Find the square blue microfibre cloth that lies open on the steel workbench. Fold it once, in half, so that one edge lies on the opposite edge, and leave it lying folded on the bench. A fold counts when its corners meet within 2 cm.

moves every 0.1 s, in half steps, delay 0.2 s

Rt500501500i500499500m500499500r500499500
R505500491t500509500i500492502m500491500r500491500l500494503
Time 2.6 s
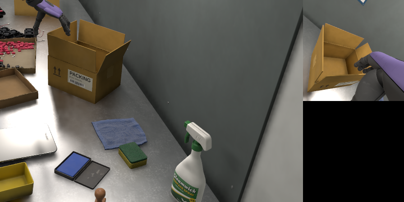C532 R422659611500600500591500541093t515490622i521603619m504605623r487605619l472601598e358626544

R516500477t500512500i500490503m500488500r500488500l500492504
R534502453498500499500t500511500m500488500r500489500l500492504
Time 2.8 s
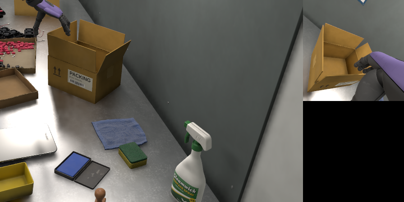C532 R423659611500600500591500541093t515492622i521601620m504603623r487603620l472601599e358626544

R550504429t500511500i500492502m500488500r500490500l501494503
R559504414499502497500t500512500i500490501m500488500r500489500l501494503
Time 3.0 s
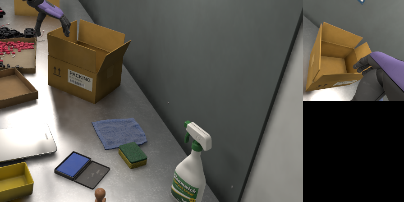C532 R425659607500600500591500541079t515501622i521595622m504594623r488594620l472595602e359627541

R562504409499502497500t500510500i500489501m500488500r500489500l501492503
R564502410498502496500t500507500i500488501m500488500r500490500l500490503
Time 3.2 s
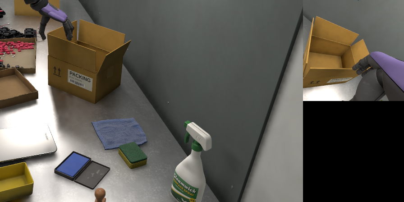C532 R431659598500600499591500541067t515507622i521590623m504587623r488589620l472591603e360628536

R565502411t500505500i500487500m500489500r500489500l500489503
R563506411498502496500t500505500i500489500m500495500r500495500l500489502
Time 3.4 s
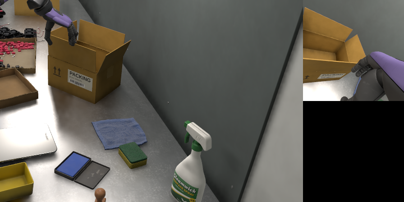C532 R438659589501600499592499540054t515512622i521583623m504580623r488582620l472586605e361630531

R563508411t500505500i500494500m500496500r500494500l500496501
R566510413499502497500t500507500i500498500m500498500l500496501
